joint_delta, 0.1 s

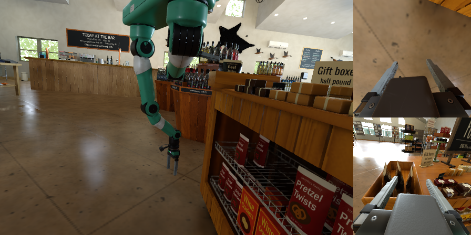R joints -65 65 68 92 104 -132, 402 107 1003, 82 -54 -19, -55 -83 0, 80. L joints 0 5 50 0 -54 0, 229 199 302, 0 0 -100, 0 -100 0, 80. Torso joints 13. Base. Camera -336 -758 896, 50 84 -22, 87 -49 9

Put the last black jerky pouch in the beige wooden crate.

R474554461478519484501 L500500500501500500500 B500500500
